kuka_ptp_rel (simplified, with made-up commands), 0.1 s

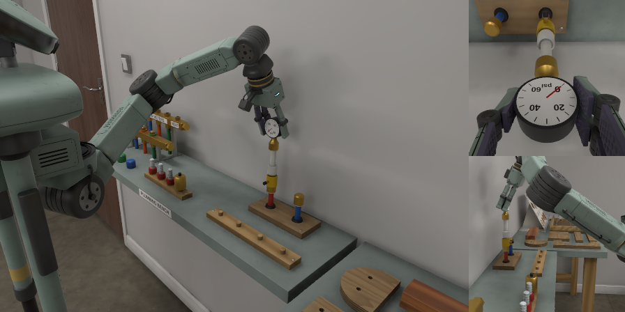R joints -22 120 65 93 82 105 108, 692 -244 260, 42 -2 -91, 7 100 1, 54. Torso joints 592. Camera -35 -783 542, 67 64 -37, 69 -72 1

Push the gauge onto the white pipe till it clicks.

PTP_REL {A1 -0.18, A2 -0.34, A3 0.22, A4 0.55, A5 0.20, A6 -0.32, A7 -0.23}
GRIP(44.9)
